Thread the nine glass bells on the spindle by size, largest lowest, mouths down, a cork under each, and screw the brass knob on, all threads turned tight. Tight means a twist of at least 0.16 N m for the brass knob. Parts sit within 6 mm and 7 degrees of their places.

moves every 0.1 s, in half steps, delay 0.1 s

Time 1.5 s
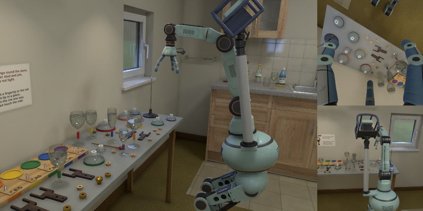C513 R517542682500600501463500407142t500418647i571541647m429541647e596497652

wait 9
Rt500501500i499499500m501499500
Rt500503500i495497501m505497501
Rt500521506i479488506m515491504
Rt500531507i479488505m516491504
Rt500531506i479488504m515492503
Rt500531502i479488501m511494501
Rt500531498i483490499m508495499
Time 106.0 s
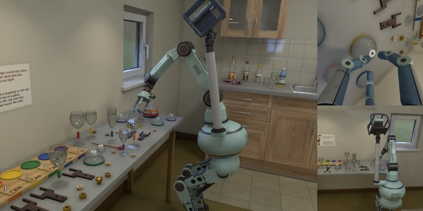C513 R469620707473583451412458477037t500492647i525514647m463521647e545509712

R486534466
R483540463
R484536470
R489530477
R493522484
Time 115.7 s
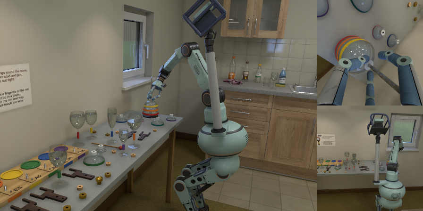C513 R490609766463583459409459500038t500489646i525514647m464521647e554511730

Rt500508499
hold
Rt500508499
Rt500508499
Rt500506499
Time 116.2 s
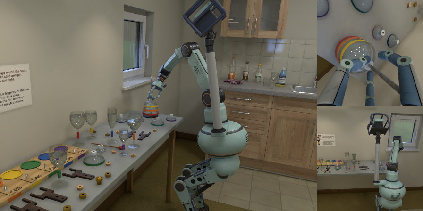C513 R490609765463583458409459500036t500493646i525514647m464521647e554511730

Rt500504499
Rt500501498
R506494506t500499497
R524482513t500497498
R547470513501500499500t500496498
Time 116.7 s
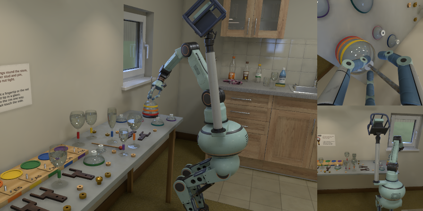C513 R491608766463583458409459500036t500493647i525514647m464521647e555511730

R564462504504502496500t500498501
R564470476510506490500t500501501m499500500
R546490436517510483500
R527506408518508479500
R515514397518506479500
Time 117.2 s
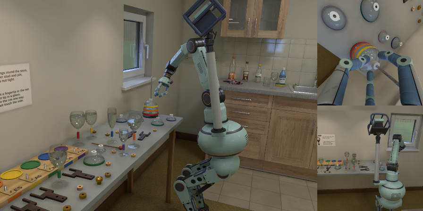C513 R505602762467588466406465502037t500491646i525514647m463521647e564502719

R508520398515504482500
R503522398514500486500
R497522398511494489500
R491524401508492491500
R490526402506490491500
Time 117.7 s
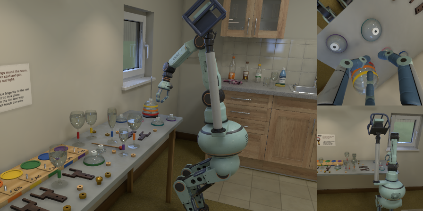C513 R507607734480596481402479499037t500492646i525514647m463521647e573496701

R490528402507488490500
R490530402508486491500
R491532404510484493500
R491534404510484493500
R490536405510484490500
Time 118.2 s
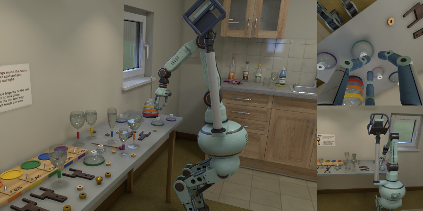C513 R504615708490599488402488486037t500492646i525514647m463521647e573495699

R490538405510482490500
R490540405511482491500
R493536414510484493500
R494528432507486496500
R496518456504490499500
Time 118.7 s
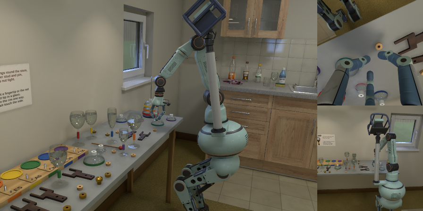C513 R502625683499600498405498470037t500492646i525514647m463521647e560499696

R500508480
hold
R501500501
hold
R499512499
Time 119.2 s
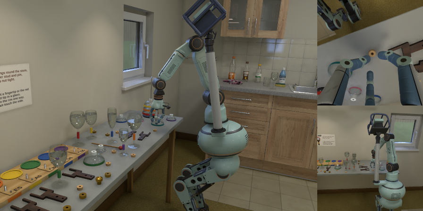C513 R501628677500600500406500466037t500492646i525514647m463521647e557500694

R497534492
R496550487
R496554490
R497546494500500500500
R499534499
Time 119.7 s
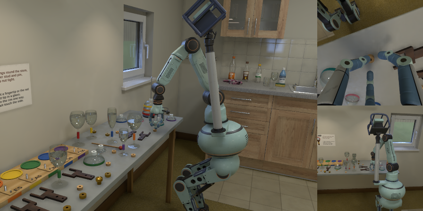C513 R501637675500600500406500466037t500492646i525514647m463521647e549504692

R499520499
R500510500500500500500
hold
hold
hold
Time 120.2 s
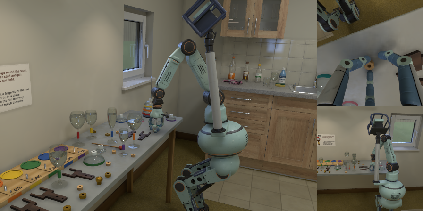C513 R500642675500600500406500466037t500492646i525514647m463521647e545507691

Rm506497500
hold
Rm506497500
Rm506497500
Rm506497500
Rm506497499
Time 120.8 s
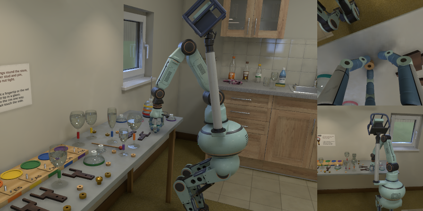C513 R500642675500600500406500466031t500492646i525514647m470517647e545507691

hold
Rm504497499
Rt500501501m505496500
Rm504495500
Rm504495500
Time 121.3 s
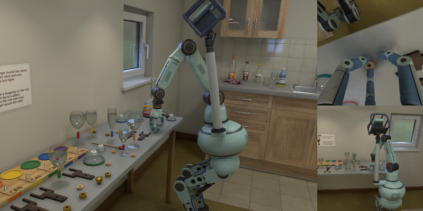C513 R500642675500600500406500466029t500491647i525514647m474515647e545507691

Rt500503499m505495498
R500496500t500504497
R500474500
R499450501
R497434514500504500500
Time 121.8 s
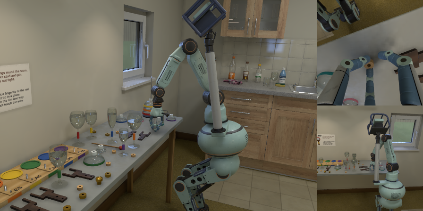C513 R500638675500600500406500466028t500492647i525514647m474514647e547505691

R496424530500506500500
R493422550500510500500
R490424564500514500500
R490428569501514499500
R489426571501514499500
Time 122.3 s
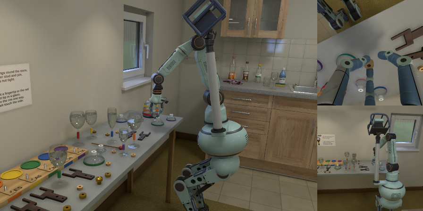C513 R499618687500600500403500474028t500492646i525514647m474514647e562498696

R489426571501514499500
R489426571500516500500
R489428571500514500500
R489426571501514499500
R489428571501512499500
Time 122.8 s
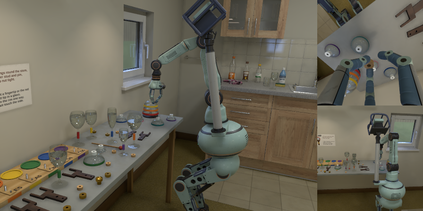C513 R496598706500600499401500487028t500492646i525514647m474514647e572495698

R489430571501510499500
R489428574501508501500
R490428575501506501500
R490428575
R490432575501502499500
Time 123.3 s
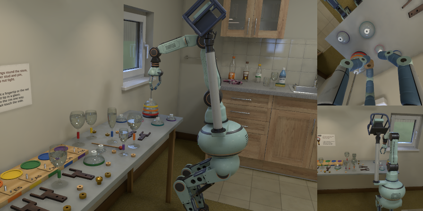C513 R494578726499600500400499495028t500492646i525514647m474514647e574495699

R490434575
R492434576
R492432576501496499500
R490438581
R489458588500496500500
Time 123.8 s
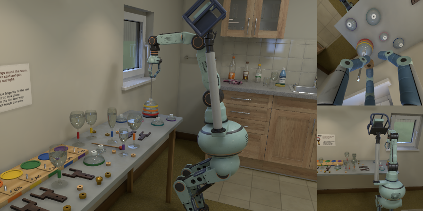C513 R491559747500600500400500494028t500492646i525514647m474514647e568497703

R489484591501496501500
R490514572501496501500
R493532544
R497526517
R500510503501500499500
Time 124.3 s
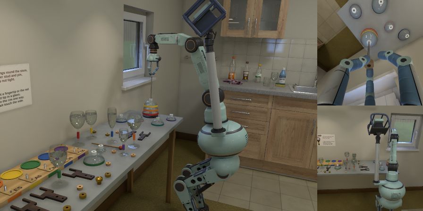C513 R489559765500600499400500492028t500492646i525514647m474514647e559502712

hold
hold
R500500500501500501500
R500504503507500507500
R500508503511500511500
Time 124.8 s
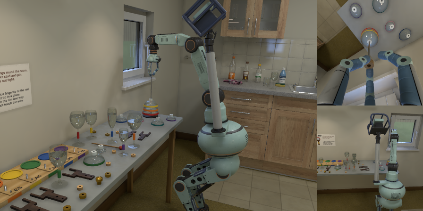C513 R489560765499600501400499492028t500492646i525514647m474514647e558502712

R500510500509500508500
R500512500
R500512500
R500500500
Rt500499501m503500499
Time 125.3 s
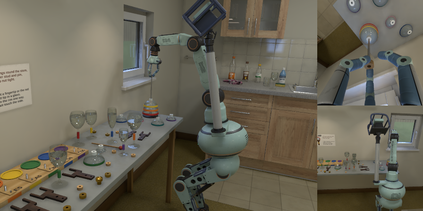C513 R489562765494600506400495491028t500492646i525514647m474514647e562500710

Rm504500498
Rt500500501
Rm505498498
Rt500502499m504496498
Rt500504498m504495499
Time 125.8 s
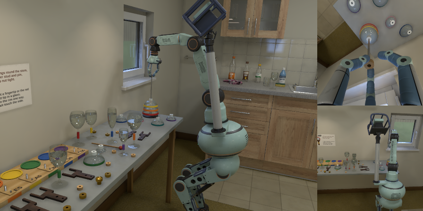C513 R489562765495600506400495491029t500490648i525514647m476516646e562500710

R501498501
R503496500
hold
hold
R500504500
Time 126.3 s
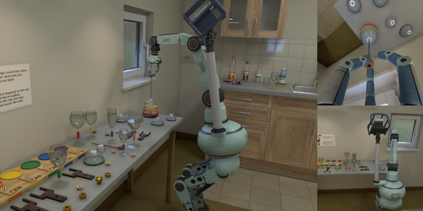C513 R489561765495600506400495491028t500491647i525514647m475515647e562500709

R500508500
R500510500
R501512499
R501512499
R500512500
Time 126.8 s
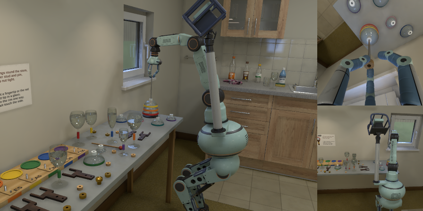C513 R490564765495600506400495491028t500491647i525514647m475515647e562500709

R499510501
R500506500
hold
Rt500501499m501499500
Rt500502498m501498500
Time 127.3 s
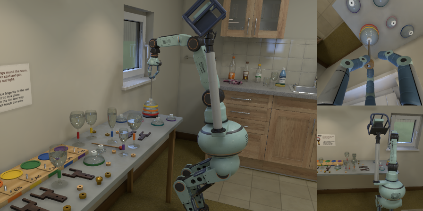C513 R490566765495600506400495491028t500491647i525514647m475515647e562500709

R500502500499500501500m501497500
R501508501492500509500t500503497m503496499
R503514503484500516500t500503498m504495498
R501520504479500521500t500503500m506495498
R503524506476500524500
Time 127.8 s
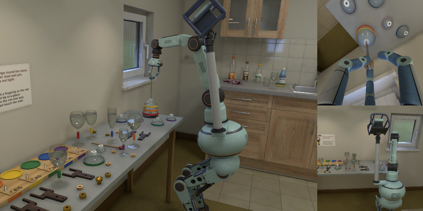C513 R490568765487599498401487492028t500492645i525514647m474514647e563500710

R504528507473500527500
R504528504473500527500
R504528504472502526500t500501499m502500499
R504530504472502526500m503500499
R503540506477500523500t500501498m504500498
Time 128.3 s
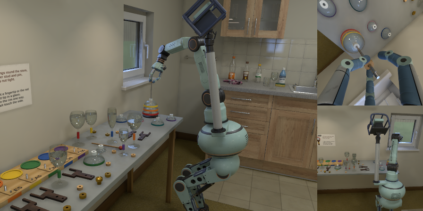C513 R490575765464590474407463499029t500491647i525514647m474515647e564500714

R501552504484500516500t500502498m505498498
R501566501492500509500t500503498m505497498
R500578500t500504499m505495499
R500582500
R500580500
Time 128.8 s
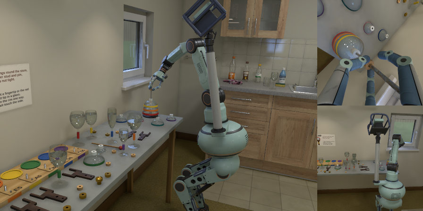C513 R490592766455582465412453503028t500491646i525514647m476516646e562504721

R500564500
R500546500
R499530499
R499520499t500501500m500498499
R500510500m500497499
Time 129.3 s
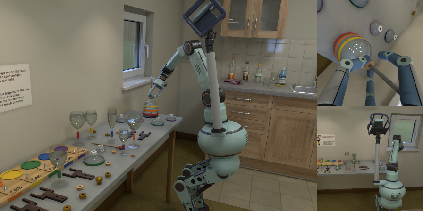C513 R490605766455582465412453503028t500492647i525514647m475515647e558507726

Rm500496499
Rt500503499m502496499
Rt500504498m504496498
Rm495502500
Rt500504497
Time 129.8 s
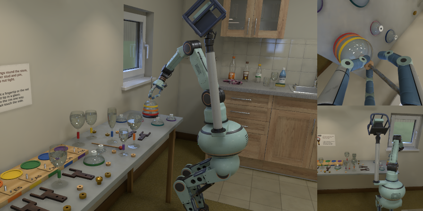C513 R490606766455582465412453503029t500492647i525514647m473514647e557507726

Rm495502500
Rt500503499m495504500
Rt500501500m494504500
Rt500500501m494504500
Rt500499501
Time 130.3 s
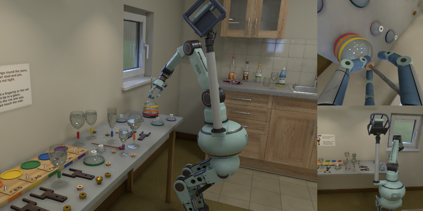C513 R490606765455582465412453503034t500493646i525514647m465518647e558507726

Rt500498502
hold
Rt500500499
Rt500502498
Rt500503497
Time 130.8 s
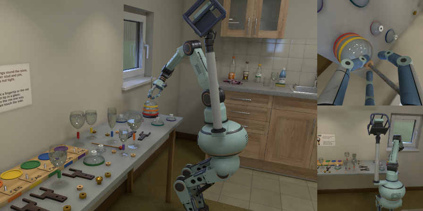C513 R490606766455582465412453503038t500490648i525514647m462520647e558507726

Rt500504496
Rt500504497
Rt500504498
Rt500504500
Rt500506499
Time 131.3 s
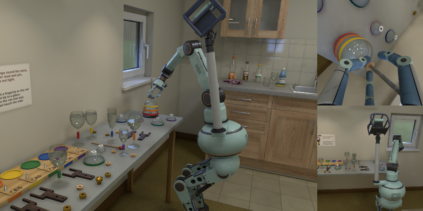C513 R490606765455582465412453503036t500493645i525514647m462520647e558507726

Rt500506499
Rt500504500
R504496504t500501501
R521484513t500498501
R541472515t500495500
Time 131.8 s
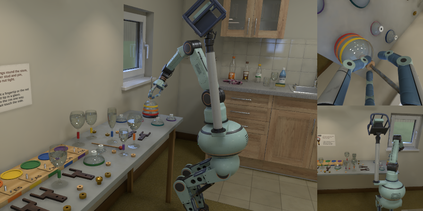C513 R491606766455582465412453503035t500494647i525514647m462520647e558507726

R559462511500498500500t500496500
R564464496499496501500t500499500m500501500
R556478460497492500500
R541492431496488501500
R517500415493486504500m500501500
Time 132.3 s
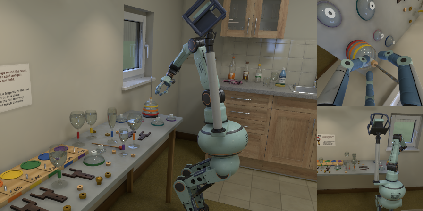C513 R506598762456582463412453500037t500492647i525514647m462521647e565502720

R491504412492486506500
R464510419494486500500
R450516434500488497500
R445518456506490494500
R455514478507494493500
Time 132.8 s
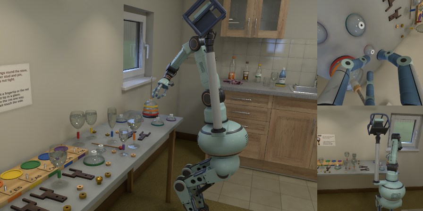C513 R499601742460580455413452491037t500492647i525514647m463521647e566499713

R476508490504498496500
hold
hold
hold
hold
B500503500
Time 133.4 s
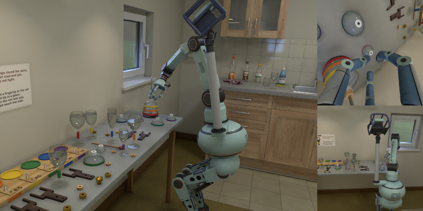C513 R495602740463582457412454488037t500492647i525514647m463521647e564500713

B501506500
B501510500
B502514500
R500500500 B502517500
B502520500
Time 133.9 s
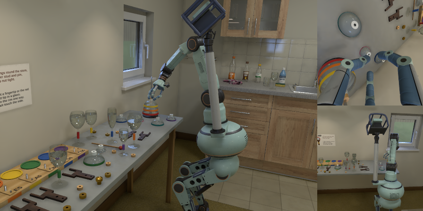C513 R493602735463582457412454488037t500492647i525514647m463521647e562500709

B503524500
B504527500
B504529500
B503531500
B504533500
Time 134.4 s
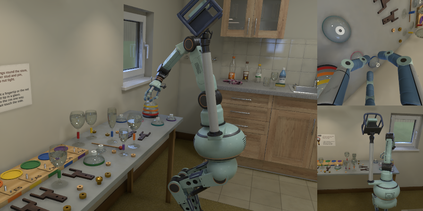C513 R486602723463582457412454488037t500492647i525514647m463521647e555500698

B504535500
B504536500
B505538500
B505539500
B505539500
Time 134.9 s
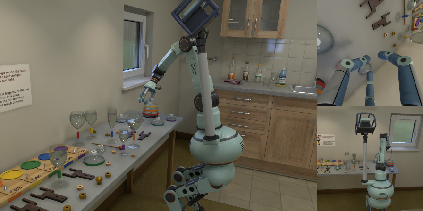C513 R477602706463582457412454488037t500492647i525514647m463521647e546500681

B505539500
B505539501
B504538501
B504537500
B504536500
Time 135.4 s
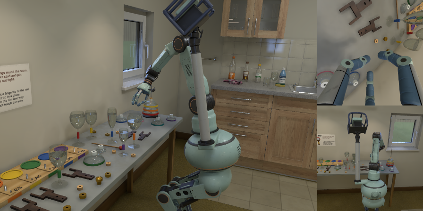C513 R466602687463582457412454488037t500492647i525514647m463521647e536500662

B504535500
B504532500
B504530500
B504527500
B503525500
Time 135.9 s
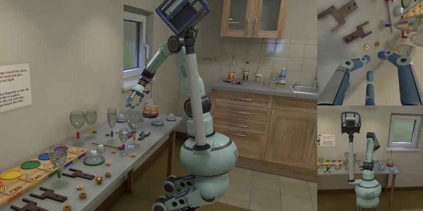C513 R458602671463582457412454488037t500492647i525514647m463521647e528500645

B503522500
B502519500
B502516500
B501512500
B501508500
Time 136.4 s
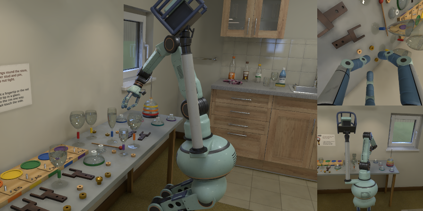C513 R453602661463582457412454488037t500492647i525514647m463521647e522500635

B501505500
hold
hold
hold
hold
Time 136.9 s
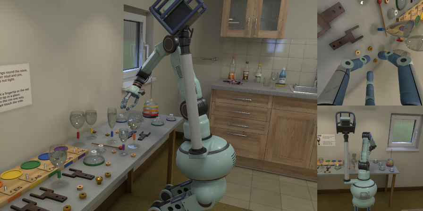C513 R452602660463582457412454488037t500492647i525514647m463521647e521500633

hold
R494482477504498496500
R489462452510496493500
R483446432516494490500
R479438419516492487500
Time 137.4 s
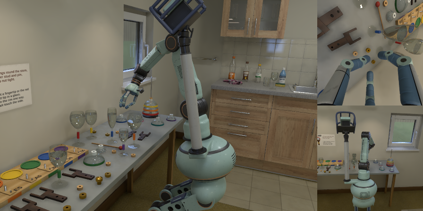C513 R451597653467586460410458484037t500492647i525514647m463521647e524498629

R476442414513490490500
R474448410507488493500
R474460407500486497500
R471470404494482500500
R470484403487478504500
